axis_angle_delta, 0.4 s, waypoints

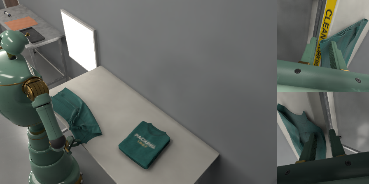R 176 -274 1, 77 0 -63, -63 -1 -77, 27. L 175 286 1, 78 1 -63, 63 0 78, 27. Base. Camera -231 -1263 1496, 53 50 -68, 72 -69 5

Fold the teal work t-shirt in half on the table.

right position: 0.2 -0.1 0.4; rotation: 0.44 0.84 0.32 0.3; gripper: 1.5
left position: 0.2 0.0 0.4; rotation: 0.59 0.66 -0.46 0.5; gripper: 1.3
base: 0.0 0.0 -0.1
